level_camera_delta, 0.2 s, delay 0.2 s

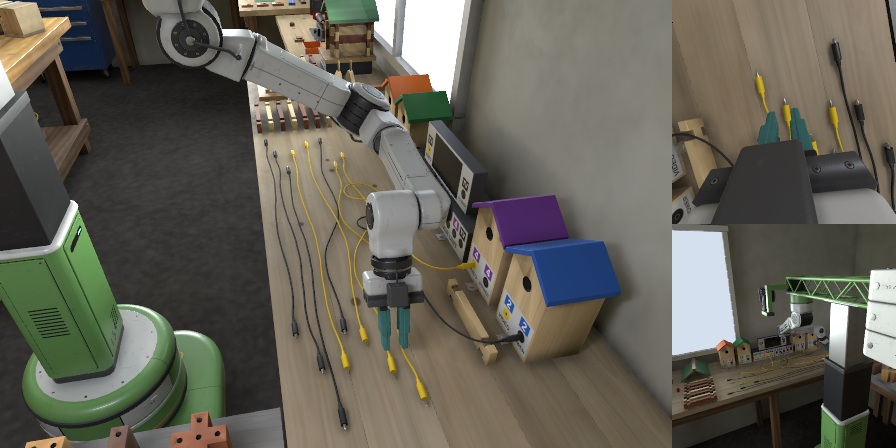R 99 645 530, 5 91 -42, -99 0 -12, 20. Base. Camera 712, 0 60 80, 100 0 0

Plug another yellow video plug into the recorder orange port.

R499539501500500500496 B500500500
